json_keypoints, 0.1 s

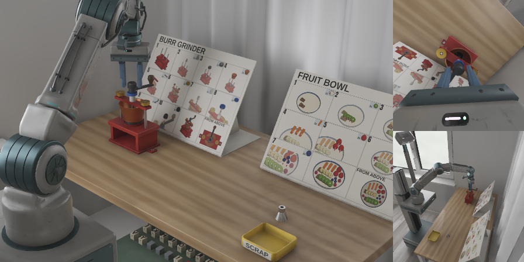R 598 325 199, 0 0 -100, -64 77 0, 37. Camera -545 -1069 858, 65 64 -41, 70 -71 1
{"arm": {"points": [597.8, 325.3, 319.3, 616.2, 303.2, 199.4, 579.7, 346.6, 199.2]}}

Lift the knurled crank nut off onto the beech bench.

{"arm": {"points": [596.4, 324.3, 320.2, 602.9, 296.6, 200.2, 591.6, 352.1, 200.1]}}
